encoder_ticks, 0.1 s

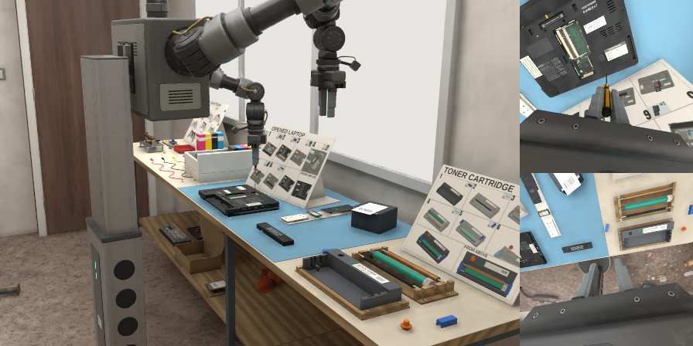R joints 128 40 -123 123 -69 20 -12, 448 -291 1242, 0 0 -100, -1 -100 0, 30. L joints 71 38 -91 68 -72 -9 81, 568 365 953, 0 0 -100, 62 79 0, 14. Torso joints 931. Base. Camera -498 -1609 1457, 47 85 -24, 88 -48 0
3503,2505,645,3446,1265,2273,1915,30,2856,2475,1009,2819,1227,1945,2970,14,931,0,0,2048

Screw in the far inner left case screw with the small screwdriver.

3503,2503,646,3443,1265,2274,1914,30,2874,2474,956,2828,1259,1970,2686,0,931,0,0,2048
